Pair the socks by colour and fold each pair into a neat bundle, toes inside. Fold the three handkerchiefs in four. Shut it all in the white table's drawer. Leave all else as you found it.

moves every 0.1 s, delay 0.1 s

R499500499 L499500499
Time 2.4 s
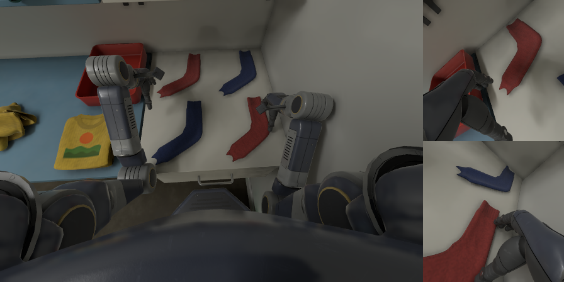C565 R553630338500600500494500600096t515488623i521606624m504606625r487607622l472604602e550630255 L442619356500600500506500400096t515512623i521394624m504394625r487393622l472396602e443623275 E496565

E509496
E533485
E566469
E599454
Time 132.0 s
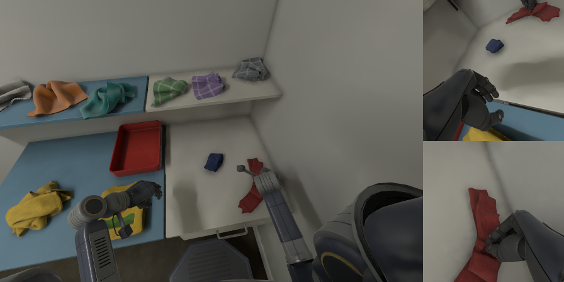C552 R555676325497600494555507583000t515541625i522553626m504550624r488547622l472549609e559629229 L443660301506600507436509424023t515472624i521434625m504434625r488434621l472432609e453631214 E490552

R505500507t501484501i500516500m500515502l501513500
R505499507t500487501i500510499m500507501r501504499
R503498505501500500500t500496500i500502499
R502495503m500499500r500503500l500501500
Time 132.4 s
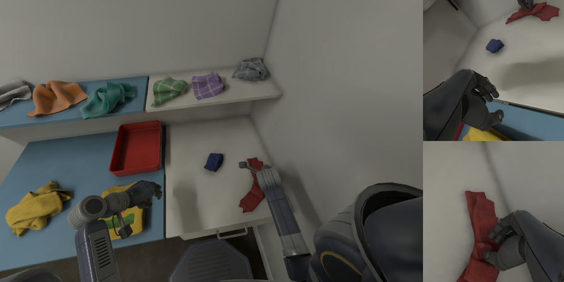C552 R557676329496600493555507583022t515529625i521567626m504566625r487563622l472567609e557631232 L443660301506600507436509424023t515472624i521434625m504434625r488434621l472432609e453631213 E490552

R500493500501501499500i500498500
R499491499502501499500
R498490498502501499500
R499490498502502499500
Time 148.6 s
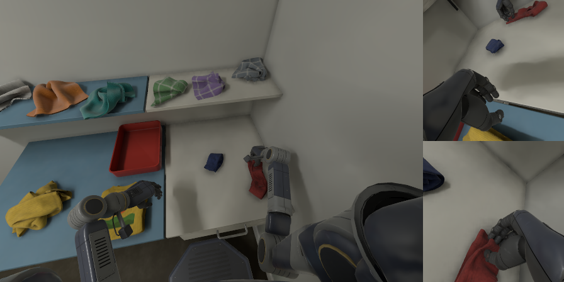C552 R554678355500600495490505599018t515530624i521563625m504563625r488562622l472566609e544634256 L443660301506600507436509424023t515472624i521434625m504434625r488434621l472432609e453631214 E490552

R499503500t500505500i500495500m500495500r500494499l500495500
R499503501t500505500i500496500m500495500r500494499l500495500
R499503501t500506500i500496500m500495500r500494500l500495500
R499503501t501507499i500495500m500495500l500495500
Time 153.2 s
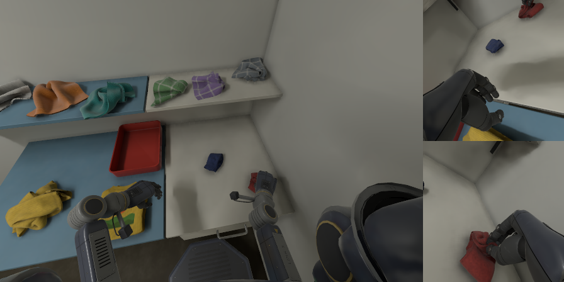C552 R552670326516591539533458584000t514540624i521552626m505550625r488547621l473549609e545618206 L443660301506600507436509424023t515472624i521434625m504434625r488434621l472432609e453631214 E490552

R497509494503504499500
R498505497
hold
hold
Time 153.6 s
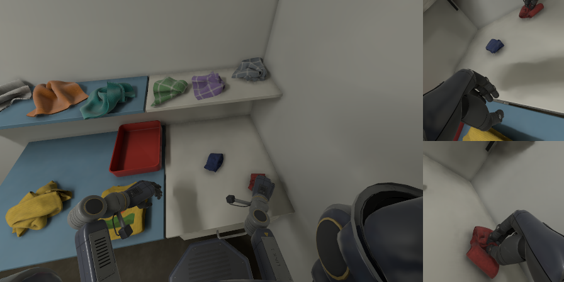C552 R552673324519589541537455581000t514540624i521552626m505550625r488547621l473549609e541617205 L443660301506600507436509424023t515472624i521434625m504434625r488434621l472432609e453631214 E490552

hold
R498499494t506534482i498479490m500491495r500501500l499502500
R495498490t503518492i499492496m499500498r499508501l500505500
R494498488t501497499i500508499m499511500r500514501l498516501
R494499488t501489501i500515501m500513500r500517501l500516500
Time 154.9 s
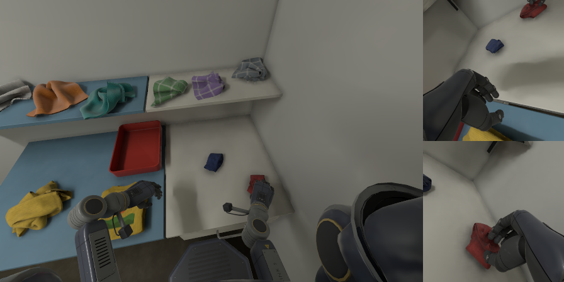C552 R547669315517591538536458584022t515528624i521565625m504565626r487565621l472567609e541611198 L443660301506600507436509424023t515472624i521434625m504434625r488434621l472432609e453631214 E490552

R499488497496498502500
R498489497496498501500
R498494497
hold
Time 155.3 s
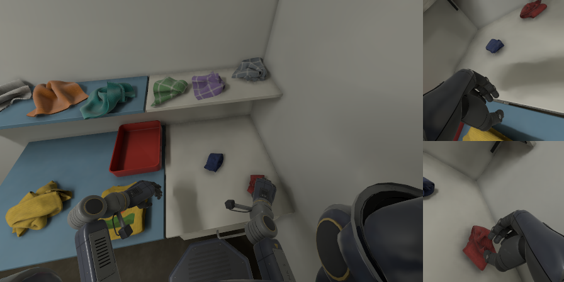C552 R547664314513594533535465587021t515529624i521565625m504565626r487565621l472567609e541609197 L443660301506600507436509424023t515472624i521434625m504434625r488434621l472432609e453631214 E490552

R499500499500500500500
hold
hold
R502500505498499501500t500503500i500497500m500495499r500496500l500496500
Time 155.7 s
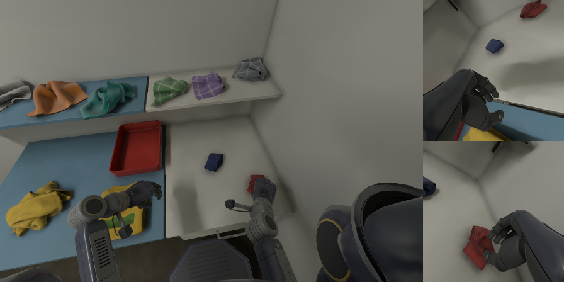C552 R547663314513594532534466587021t515529624i521565625m504565626r487565621l472567609e542609197 L443660301506600507436509424023t515472624i521434625m504434625r488434621l472432609e453631214 E490552

R503500511496497501500t500504500i500496500r500495500l500495500
R503500517494494502500m500495500r500495500l500495500
R504500521492493503500t500503500i500496500m500496500r500495500l500495500
R503499523491493503500t500503500i500496500m500496500r500496500l500495500
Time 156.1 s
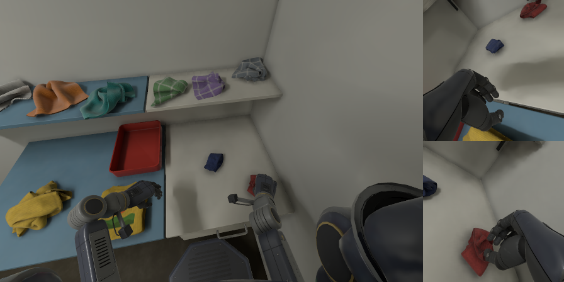C552 R548663319510596527531471591014t515532624i521561625m504560625r487560621l472562609e547615203 L443660301506600507436509424023t515472624i521434625m504434625r488434621l472432609e453631214 E490552

R502500523492493502500t500503500i500496500m500496500r500497500
R502503525493493502500t500503500i500496500
R503507525494494502500t500503500m500499500
R502511519496496501500t500503499m500499499
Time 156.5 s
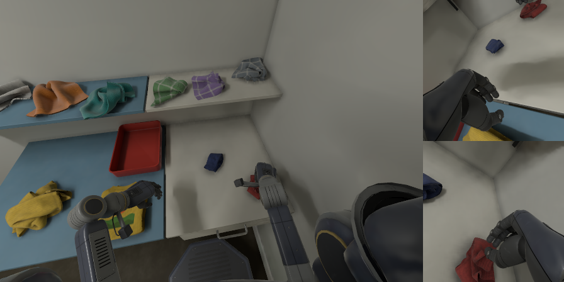C552 R550664329504599515521484596006t515535624i521557625m504556625r487556621l472558609e552625218 L443660301506600507436509424023t515472624i521434625m504434625r488434621l472432609e453631214 E490552

R501514511497497500500t501512496i500494498m500497499
R501515502t500502500i500499500m500499500
R499513496500499500500t500508497i500495498m500498499
R499508493t501507497i499495498m500498499
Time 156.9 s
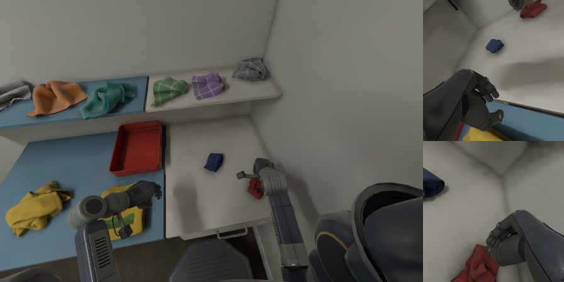C552 R551669335502599510517489598000t516542622i521553625m504554624r487556621l472558609e552629225 L443660301506600507436509424023t515472624i521434625m504434625r488434621l472432609e453631213 E490552

R498502491t499497502i500502501m500502501
R498499488t500497501i500501500m500502501r500494500l500494500
R498499486t501503499i500497499m500500501
R497500485t501509497i500494498m500497499r500494500
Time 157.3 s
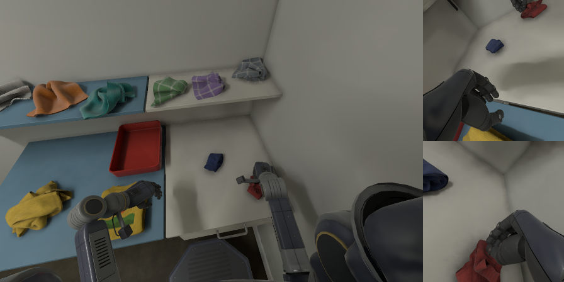C552 R550672332502599511516489598000t515541623i521554625m504554625r487555622l472556609e552627222 L443660301506600507436509424023t515472624i521434625m504434625r488434621l472432609e453631213 E490552

R497500484t501506498l501498500
R497500483i499496499
R496500483t501501500i499497499
R496501483t501500500i499498499m500501500l500499500
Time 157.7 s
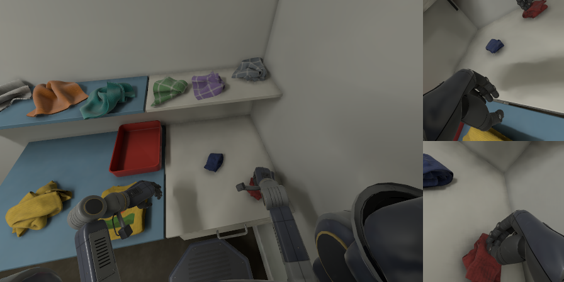C552 R550672325502599511516489598000t515543622i521553625m504552624r487549622l472551609e553624215 L443660301506600507436509424023t515472624i521434625m504434625r488434621l472432609e453631213 E490552

R496502483t500499501i500499500
R496502483t500499501m500501501r500499500
R496503483t500498501
R496502483
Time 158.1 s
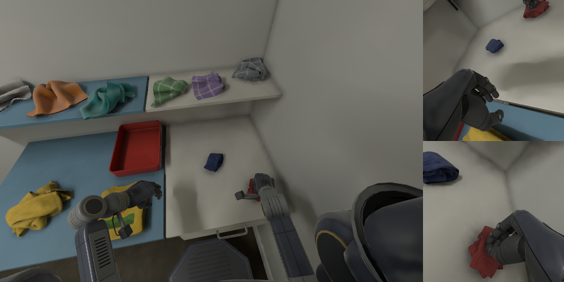C552 R548672319502599511516489598000t515542623i521553625m504553624r487549622l472551609e553620208 L443660301506600507436509424023t515472624i521434625m504434625r488434621l472432609e453631214 E490552

R495501483m500499500r500499500l500499500
R496499484
R496497486499500500500
R496494491498500500500
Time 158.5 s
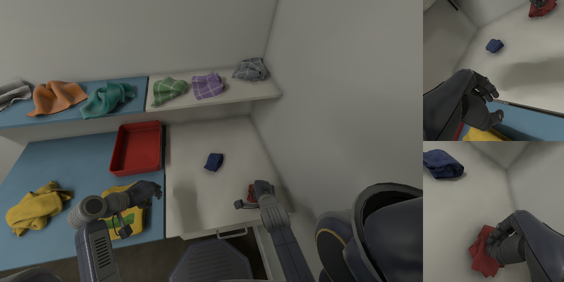C552 R547673311502599511516489598000t515540624i521553625m504552625r487548622l472550609e552615202 L443660301506600507436509424023t515472624i521434625m504434625r488434621l472432609e453631214 E490552

R498491495497500500500
R498488497496500501500
R498485498497500501500
R499485499498500500500t500498500i500503500m500503500r500508500l500508500
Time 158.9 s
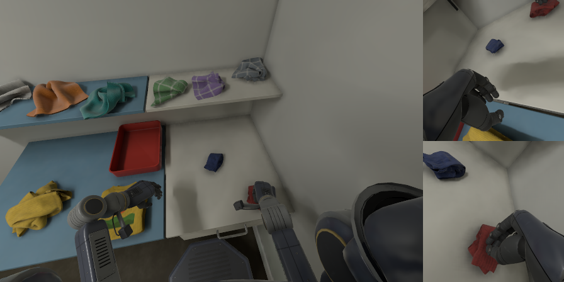C552 R546669309501600506516494598000t515540624i521553625m504552625r487548622l472550609e553614201 L443660301506600507436509424023t515472624i521434625m504434625r488434621l472432609e453631214 E490552

R499488499498500500500l501506500
R499494499l501506500
Rl500503500
R499500499
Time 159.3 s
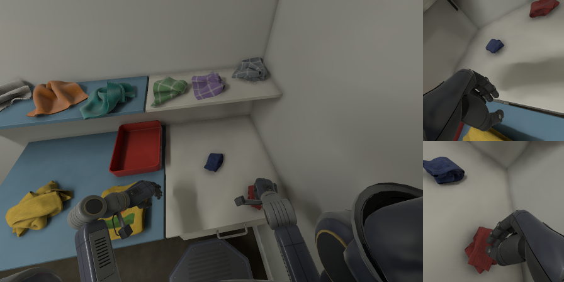C552 R546664308501600504516496599002t515538624i521555625m504555625r487555622l473556609e554615202 L443660301506600507436509424023t515472624i521434625m504434625r488434621l472432609e453631214 E490552

hold
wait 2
B496500500
B485500500
B472500500
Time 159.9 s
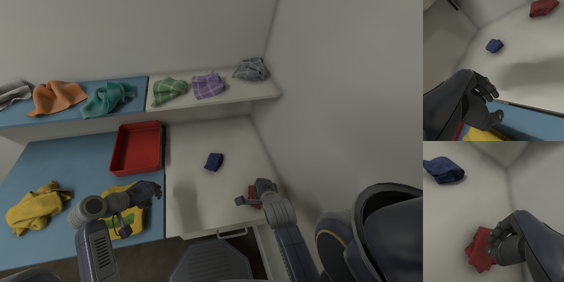C552 R546664308501600503516497599003t515538624i521556625m504555625r487556622l472558609e554615202 L443660301506600507436509424023t515472624i521434625m504434625r488434621l472432609e453631213 E490552

B460500500
B451500500
B444500500
B440500500
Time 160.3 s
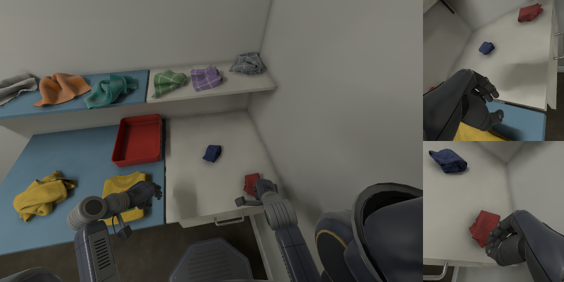C553 R546664304501600503517496599003t515538624i521556625m504555625r487556622l472558609e554614197 L443659297506600507436509424023t515472624i521434625m504434625r488434621l472432609e453630209 E490552

B439500500
B441500499
B445500499
B453500500
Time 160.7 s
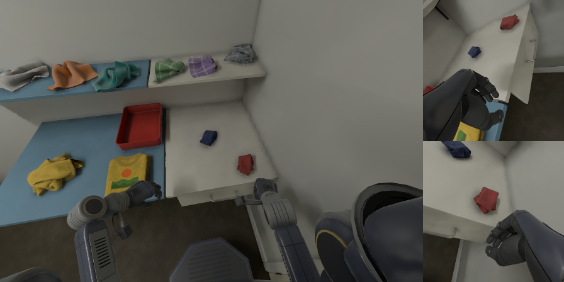C552 R545665305501600504516496599003t515538624i521556625m504555625r487556622l472558609e553616199 L442661297506600507436509423023t515472624i521434625m504434625r488434621l472432609e453632210 E490552

B463500500
B474500500
B487500501
hold
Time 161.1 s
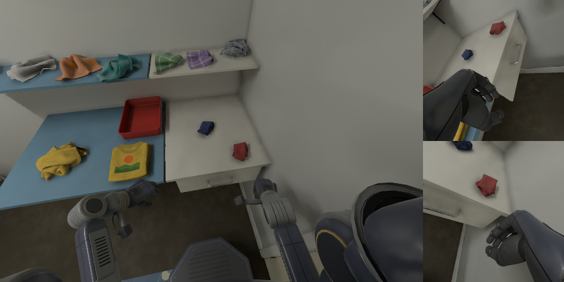C552 R546662308501600504516496599003t515538624i521556625m504555625r487556622l472558609e553614203 L443658301505600508436509424023t515472624i521434625m504434625r488434621l472432609e452629214 E490552

hold
hold
hold
hold
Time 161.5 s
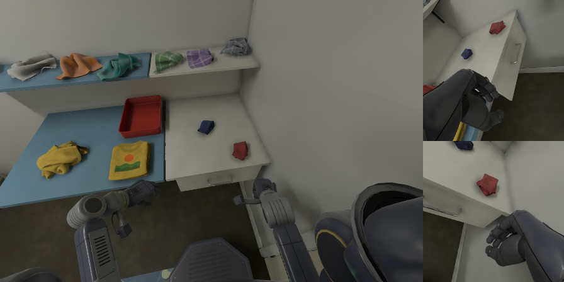C553 R547666307501600503517496598003t515538624i521556625m504555625r487556622l472558609e554617201 L444661300506600507436509424023t515472624i521434625m504434625r488434621l472432609e454633213 E490552

hold
hold
hold
Re507500501
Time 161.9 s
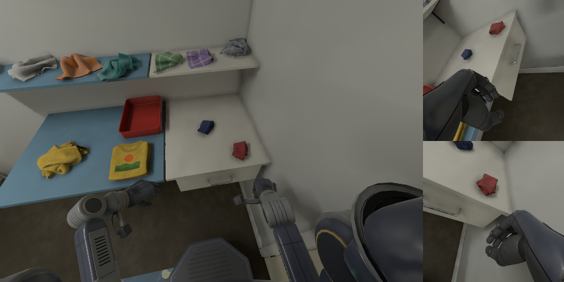C552 R547666307501600504517496598003t515538624i521556625m504555625r487556622l472558609e554617202 L444661301506600507436509424023t515472624i521434625m504434625r488434621l472432609e453633214 E490552

Re517500503
Re523500504
Re524500505
Re524499506
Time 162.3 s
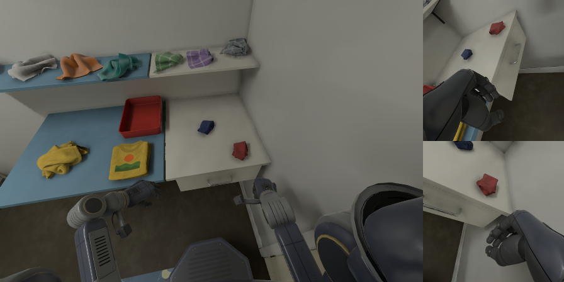C552 R547666307501600504517496598003t515538624i521556625m504555625r487556622l472558609e560617203 L444661300506600507436509424023t515472624i521434625m504434625r488434621l472432609e454633214 E490552

Re524498507
Rt500499500i500501500m500502500r500502500l500502500e524498507
R495502501501499500500t500492500i500507500m500508500r500508500l500507500e517499506
R489504503503498500500l500507500e508500504
